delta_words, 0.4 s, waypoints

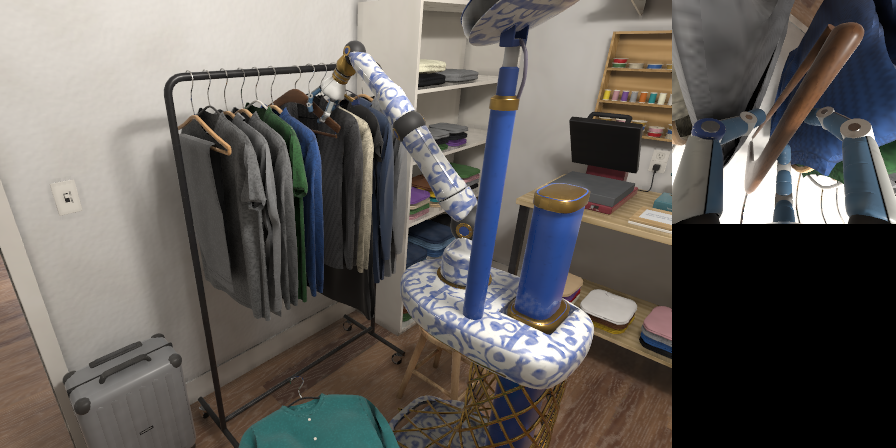R -63 242 1524, -49 82 31, -68 -12 -73, 49, tips 0 -32 147, 28 16 147, -28 16 147. Camera 1633, 0 41 91, 100 1 0

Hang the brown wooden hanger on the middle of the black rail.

R right 27 up 40 near 26 tipaway 1 open 1t500499500i500500500m500500500
